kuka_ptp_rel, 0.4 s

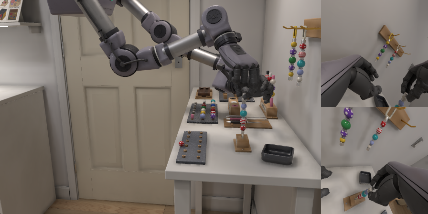R joints 23 -8 89 -34 -86 44, 569 -294 159, 0 1 -100, 67 -75 -1, 16, tips 15 31 124, 22 63 126, 5 62 125, -11 40 65, -27 38 59. L joints 42 -17 27 100 -43 -51, 619 -186 142, 0 -98 -19, -95 6 -29, 21, tips 15 -29 125, 22 -65 126, 5 -65 125, -12 -65 122, -32 -65 109. Torso joints 620. Base. Camera 481 -1140 338, -17 95 -25, 99 17 -2

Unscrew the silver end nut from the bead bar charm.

R: PTP_REL {A1 12.61, A2 -0.99, A3 -22.72, A4 -8.18, A5 -19.44, A6 44.99}
R: GRIP(5.6)
R: SET_thumb({thumb_x 0.0, thumb_y 4.9, thumb_z 0.0})
R: SET_index({index_x -0.6, index_y -6.1, index_z 0.0})
R: SET_middle({middle_x 0.0, middle_y -4.5, middle_z -0.1})
R: SET_ring({ring_x 0.2, ring_y -0.1, ring_z 0.9})
L: PTP_REL {A1 -0.09, A2 -0.02, A3 0.15, A4 -0.10, A5 0.02, A6 0.10}
L: GRIP(20.4)
